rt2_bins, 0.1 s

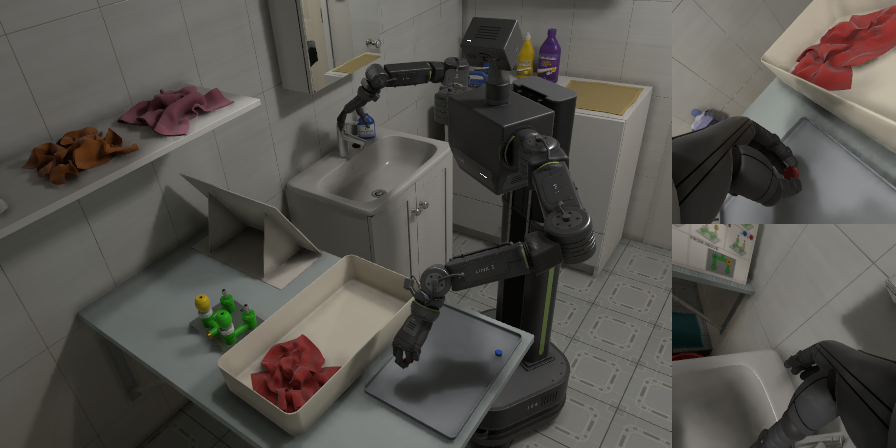R 273 -536 206, 0 0 -100, 90 -43 0, 81, tips 13 -10 103, 18 89 104, 3 90 105, -11 90 102, -24 88 86. L 568 413 63, 0 0 -100, -93 -37 0, 11, tips 13 -27 105, 20 -50 106, 5 -51 106, -8 -34 51, -18 -33 46. Base. Camera 946 1212 1038, -25 -79 -55, -92 37 -11

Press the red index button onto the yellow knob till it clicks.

0 128 128 128 128 128 128 0 128 128 128 128 128 128 128 128 128 128 128 128 128 128 128 138 122 138 129 127 129 255 128 128 128 128 128 128 128 128 128 128 128 128 128 128 128 128 128 128
